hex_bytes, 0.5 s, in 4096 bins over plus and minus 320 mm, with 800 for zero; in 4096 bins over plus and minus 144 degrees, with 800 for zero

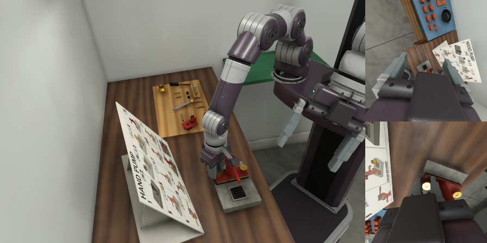R 51 752 595, 0 100 0, 73 0 68, 24. L 210 412 363, -43 86 -28, -86 -30 41, 94. Base. Camera 815, -5 66 75, 100 8 0

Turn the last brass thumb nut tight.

7FE8057FE8047FE7FF967800800800800800800000800800800
